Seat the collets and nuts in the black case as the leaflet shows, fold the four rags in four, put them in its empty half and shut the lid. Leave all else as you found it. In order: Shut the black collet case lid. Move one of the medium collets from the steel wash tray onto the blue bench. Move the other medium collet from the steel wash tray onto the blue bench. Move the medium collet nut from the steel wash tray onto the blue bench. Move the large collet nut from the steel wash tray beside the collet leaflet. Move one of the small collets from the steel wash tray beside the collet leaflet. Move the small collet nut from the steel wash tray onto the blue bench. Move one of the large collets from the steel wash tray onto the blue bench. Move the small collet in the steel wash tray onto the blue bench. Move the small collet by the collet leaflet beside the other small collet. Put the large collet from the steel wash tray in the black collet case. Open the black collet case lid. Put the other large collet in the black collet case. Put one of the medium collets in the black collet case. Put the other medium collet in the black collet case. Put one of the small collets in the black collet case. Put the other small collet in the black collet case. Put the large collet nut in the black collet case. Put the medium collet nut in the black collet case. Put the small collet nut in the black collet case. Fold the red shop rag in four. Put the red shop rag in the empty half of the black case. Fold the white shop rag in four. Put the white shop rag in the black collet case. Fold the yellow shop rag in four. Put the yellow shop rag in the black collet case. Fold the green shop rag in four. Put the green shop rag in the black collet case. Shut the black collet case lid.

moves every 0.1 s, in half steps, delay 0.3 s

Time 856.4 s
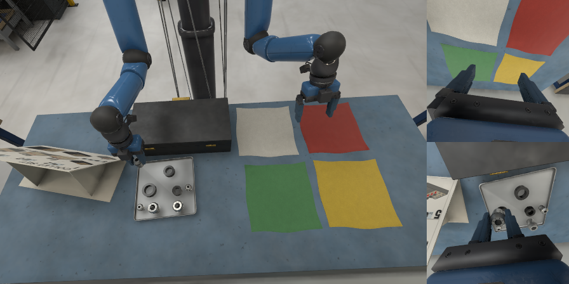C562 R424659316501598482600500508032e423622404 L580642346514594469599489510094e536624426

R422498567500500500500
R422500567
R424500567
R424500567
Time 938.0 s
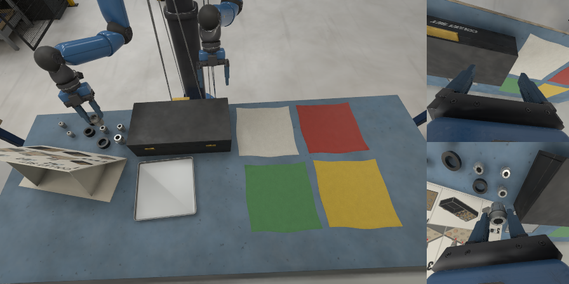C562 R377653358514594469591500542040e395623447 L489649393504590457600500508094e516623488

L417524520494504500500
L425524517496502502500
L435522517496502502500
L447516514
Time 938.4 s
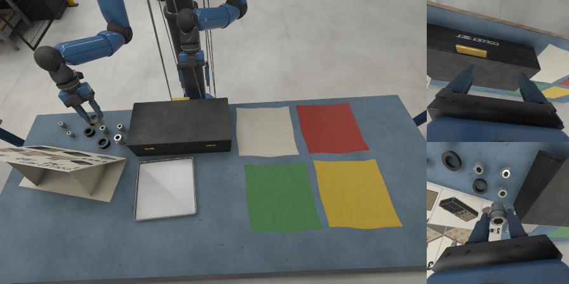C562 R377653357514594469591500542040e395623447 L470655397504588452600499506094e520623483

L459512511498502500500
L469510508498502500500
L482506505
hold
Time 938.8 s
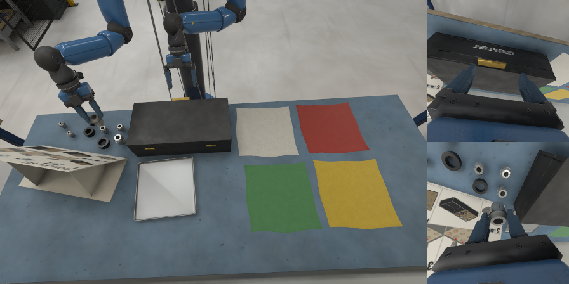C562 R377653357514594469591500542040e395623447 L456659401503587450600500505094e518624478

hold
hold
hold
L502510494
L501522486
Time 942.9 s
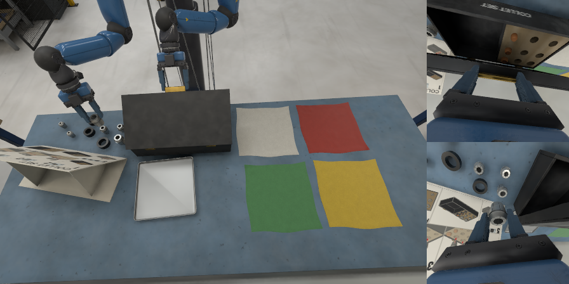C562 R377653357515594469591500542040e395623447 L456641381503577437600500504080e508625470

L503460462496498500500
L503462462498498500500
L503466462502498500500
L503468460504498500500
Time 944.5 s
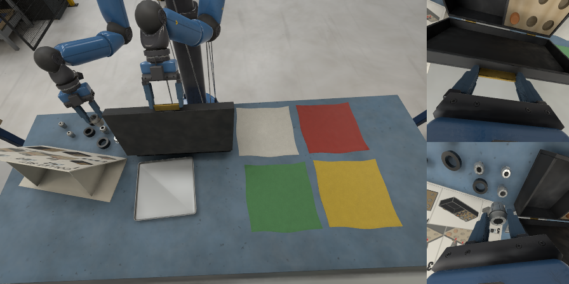C562 R377654357515594469591500542040e395623447 L458619341502585448600500504080e488613431

L505496452506498500500
L505498452506498502500
L505500452506498502500
L505504454506500500500
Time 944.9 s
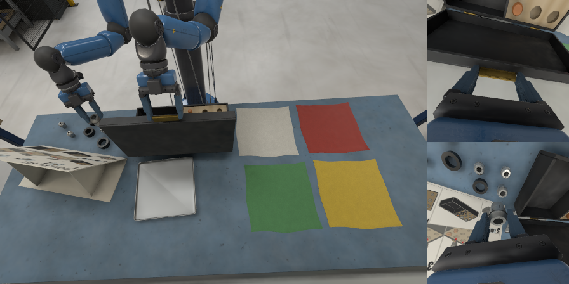C562 R377653357515594469591500542040e395623447 L459619330502589454600500504080e486606420

L503504460506498500500
L504504470504498500500
L502502478502500500500
hold
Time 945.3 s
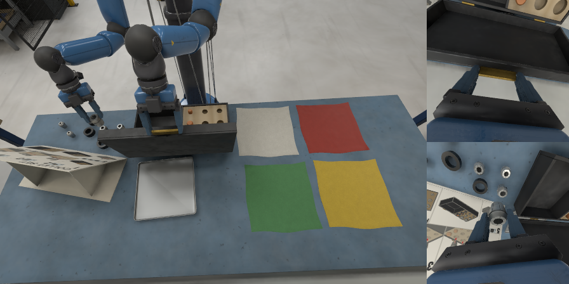C562 R377653357515594469591500542040e395623447 L459621319502592460600500505080e485598411

L502494498
hold
hold
L502498500498500500514
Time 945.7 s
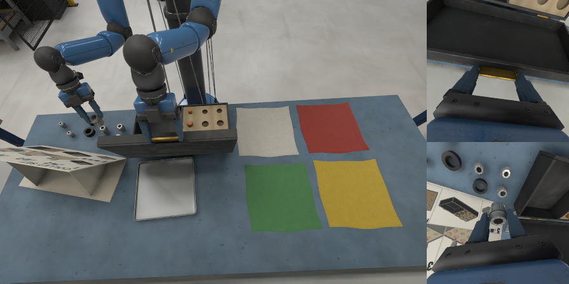C562 R377653357515594469591500542040e395623447 L459622316502592462600500505080e485596409

hold
hold
hold
hold
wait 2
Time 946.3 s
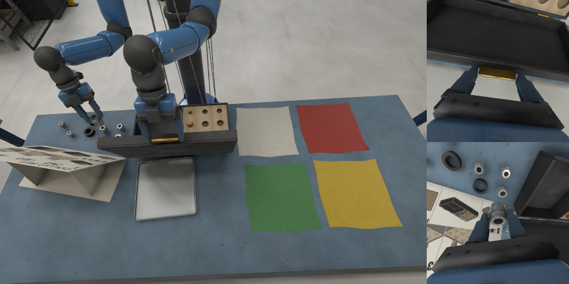C562 R377653357515594469591500542040e395623447 L460622316502592461600500505094e485596409

hold
L499484508
L499466516
L504452524
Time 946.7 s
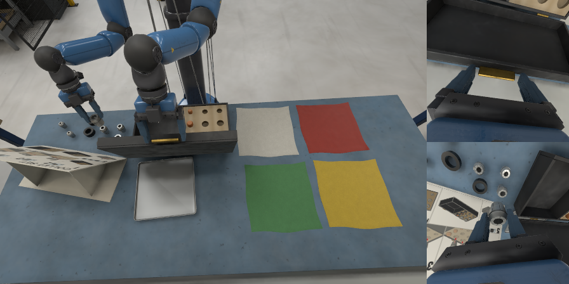C562 R377653357515594469591500542040e395623447 L460622316502592461600500505094e485596409

L512450531
L535466544498498498500
L558486552494496498500
L572502557494498500500
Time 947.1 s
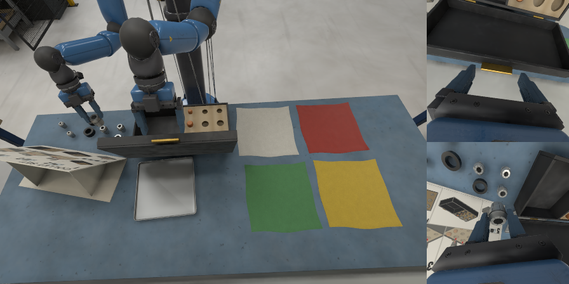C562 R377653357515594469591500542040e395623447 L461613321502592461600500504094e485596410

L576510557494498498500
L578512555494498498500
L578512555494498498500
L576514555492496499500
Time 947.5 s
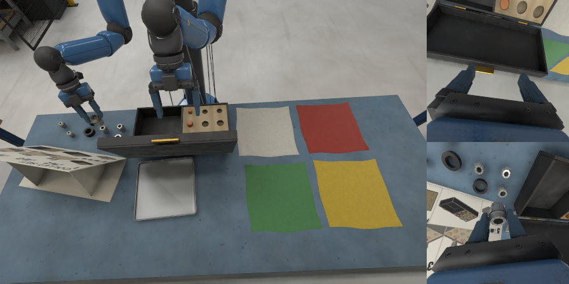C562 R377653357515594469591500542040e395623447 L477612334503590456600500506094e493607419

L576518553
L578520551498498500500
L580522548
L580528546502500500500
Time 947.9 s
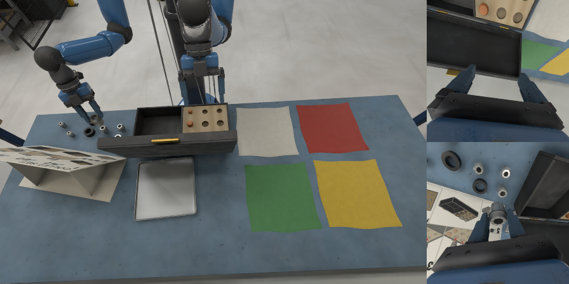C562 R377653357515594469591500542040e395623447 L492615344504587452600500508094e501616432

L577530545506500500500
L577530543506498500500
L579532540506498500500
L579532540506500500500
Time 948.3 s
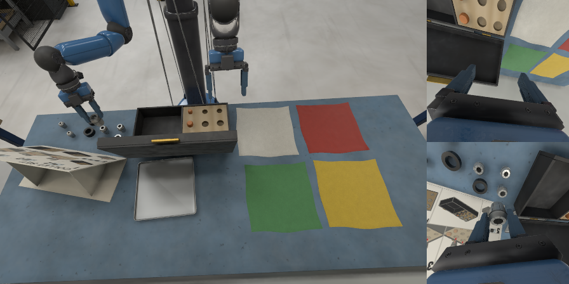C562 R377653358515594469591500542040e395623447 L512621356503588453600500508094e508620444

L577532541506500500500
L579532542506500500500
L579532542506500500500
L579532540508500499500
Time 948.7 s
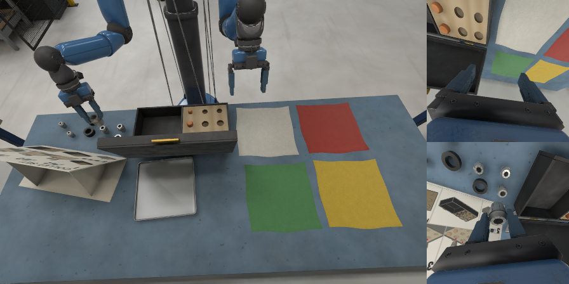C562 R377653357515594469591500542040e395623447 L527628364503590457600500508094e513623452

L579532540508498499500
L577532541506498500500
L577532541506500500500
L579530540506500500500
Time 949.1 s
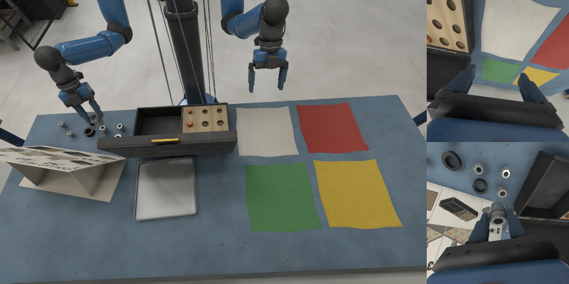C562 R377653358515594469591500542040e395623447 L545635373503592461600500508094e515623457

L573528539506500500500
L544518523
L515506507
hold
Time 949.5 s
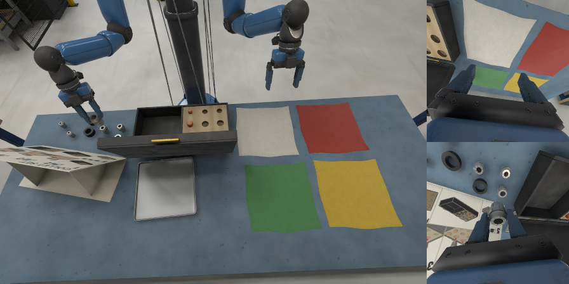C562 R377653358515594469591500542040e395623447 L562642382502594465600500508094e518623459

hold
hold
hold
R518498501500502500500
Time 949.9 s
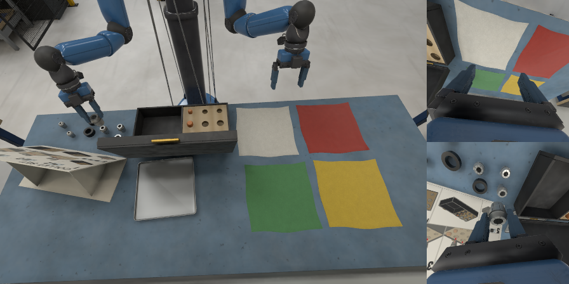C562 R377653357515594469591500542040e395623447 L563643383503594466600500508094e518623459

R538498499
R552496500500504500500
R564496499500506500500
R578498498498506500500
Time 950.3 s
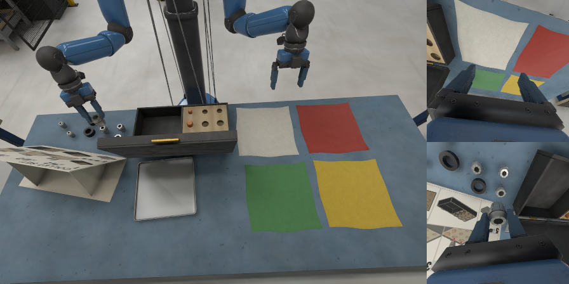C562 R381653357514594469591500541040e397623448 L563643383503594466600500508094e518623459

R586498500498508498500
R592498499500508498500
R592496499500508500500
R592496499500508500500
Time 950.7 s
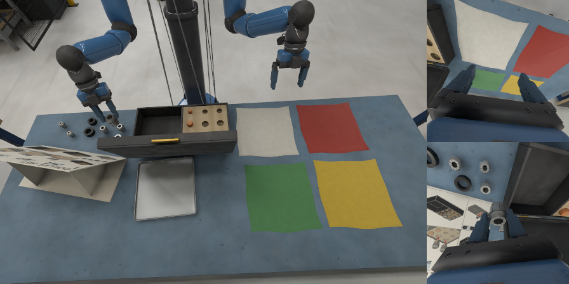C562 R398653357512594468593500536040e400624451 L563643383503594466600500508094e518623459

R592498497500508498500
R594498497500506498500
R594498497500506498500
R592498497500508498500
